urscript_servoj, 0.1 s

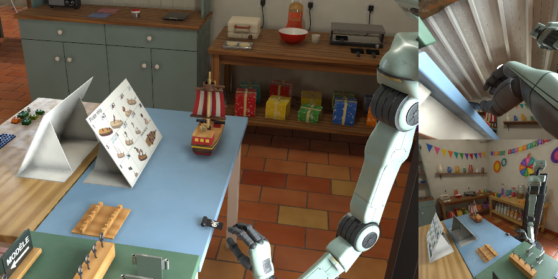R joints -21 4 56 -133 -107 128, 515 -50 -1, 56 -82 15, -20 4 98, 28, tips 19 33 149, 31 80 150, 8 80 150, -13 48 80. Torso joints 494. Base. Camera 740 1159 963, -11 -89 -45, -99 11 1
servoj([-0.3650, 0.0628, 0.9807, -2.3192, -1.8640, 2.2327])
rq_move(194)
set_thumb([0.019, 0.033, 0.149])
set_index([0.031, 0.080, 0.150])
set_middle([0.008, 0.080, 0.150])
set_ring([-0.013, 0.048, 0.080])
set_torso([0.494])
set_base([0.000, 0.000, 0.0000])

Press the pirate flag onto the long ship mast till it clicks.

servoj([-0.3278, 0.0639, 0.9404, -2.3444, -1.8433, 2.2943])
rq_move(193)
set_thumb([0.019, 0.032, 0.149])
set_index([0.030, 0.080, 0.150])
set_base([0.000, 0.000, -0.0002])
